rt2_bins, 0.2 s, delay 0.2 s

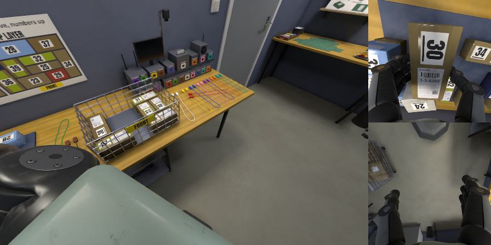R 437 -303 395, 0 0 -100, 48 88 0, 126, tips 0 -75 145, 23 74 147, 0 74 147, -23 74 147. L -186 797 152, 0 1 -100, -93 37 0, 73, tips 0 47 145, 23 -43 147, 0 -43 146, -23 -43 146. Base. Head 29 49. Camera 119 41 615, 58 31 -75, 48 -88 0

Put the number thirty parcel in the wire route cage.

0 128 128 128 128 128 128 0 128 128 128 128 128 128 128 128 128 128 128 128 158 128 152 128 128 107 139 128 128 128 128 128 128 128 128 128 128 128 128 128 128 128 128 128
